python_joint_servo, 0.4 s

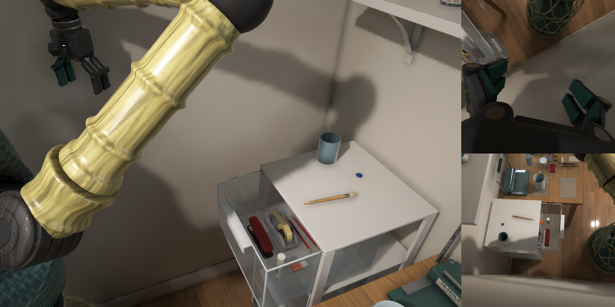R joints 142 35 76 126 134 81 -97, 442 -16 1212, 0 0 -100, 2 100 0, 107. Torso joints 596. Camera -159 -700 1605, 73 32 -60, 40 -92 0
arm.servo_j([2.480, 0.602, 1.322, 2.200, 2.347, 1.414, -1.690])
arm.gripper.move(0.107)
torso.move(0.596)

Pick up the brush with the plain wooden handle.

arm.servo_j([2.481, 0.758, 1.245, 2.251, 2.280, 1.456, -1.681])
arm.gripper.move(0.098)
